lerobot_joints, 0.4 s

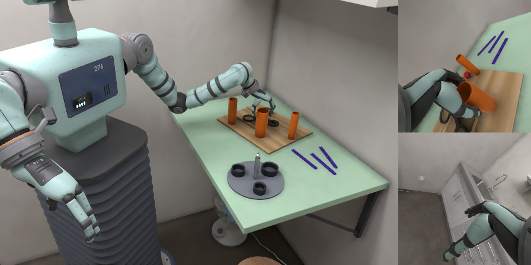R joints 49 94 -23 119 109 -91 71, 444 -342 358, 0 0 -100, 100 0 0, 81, tips 13 -10 103, 18 89 104, 3 90 105. L joints 10 27 34 106 47 -108 49, 402 547 115, 0 1 -100, -77 -63 0, 53, tips 13 -5 105, 20 -72 105, 5 -70 105. Torso joints 309. Base. Camera 790 -504 721, -47 70 -54, 84 55 -1
{"right_j1.pos": 48.9, "right_j2.pos": 93.5, "right_j3.pos": -22.9, "right_j4.pos": 119.5, "right_j5.pos": 108.5, "right_j6.pos": -91.1, "right_j7.pos": 70.7, "right_grip.pos": 100, "right_thumb_x.pos": 12.6, "right_thumb_y.pos": -10.3, "right_thumb_z.pos": 103.3, "right_index_x.pos": 17.8, "right_index_y.pos": 89.0, "right_index_z.pos": 104.3, "right_middle_x.pos": 3.4, "right_middle_y.pos": 89.6, "right_middle_z.pos": 105.3, "left_j1.pos": 9.9, "left_j2.pos": 27.2, "left_j3.pos": 33.8, "left_j4.pos": 106.2, "left_j5.pos": 47.2, "left_j6.pos": -108.1, "left_j7.pos": 48.6, "left_grip.pos": 66, "left_thumb_x.pos": 13.0, "left_thumb_y.pos": -5.4, "left_thumb_z.pos": 104.8, "left_index_x.pos": 19.6, "left_index_y.pos": -72.2, "left_index_z.pos": 105.5, "left_middle_x.pos": 5.4, "left_middle_y.pos": -70.3, "left_middle_z.pos": 105.4, "t1.pos": 309.3, "forward.pos": 0.0, "left.pos": 0.0, "turn_left.pos": 0.0}

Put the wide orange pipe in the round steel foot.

{"right_j1.pos": 48.9, "right_j2.pos": 93.5, "right_j3.pos": -22.9, "right_j4.pos": 119.5, "right_j5.pos": 108.5, "right_j6.pos": -91.1, "right_j7.pos": 70.7, "right_grip.pos": 100, "right_thumb_x.pos": 12.6, "right_thumb_y.pos": -10.3, "right_thumb_z.pos": 103.3, "right_index_x.pos": 17.8, "right_index_y.pos": 89.0, "right_index_z.pos": 104.3, "right_middle_x.pos": 3.4, "right_middle_y.pos": 89.6, "right_middle_z.pos": 105.3, "left_j1.pos": 9.7, "left_j2.pos": 27.2, "left_j3.pos": 33.7, "left_j4.pos": 106.1, "left_j5.pos": 47.1, "left_j6.pos": -107.7, "left_j7.pos": 48.5, "left_grip.pos": 52, "left_thumb_x.pos": 13.0, "left_thumb_y.pos": -11.0, "left_thumb_z.pos": 104.8, "left_index_x.pos": 19.6, "left_index_y.pos": -64.8, "left_index_z.pos": 105.5, "left_middle_x.pos": 5.4, "left_middle_y.pos": -62.5, "left_middle_z.pos": 105.4, "t1.pos": 309.3, "forward.pos": 0.0, "left.pos": 0.0, "turn_left.pos": 0.0}
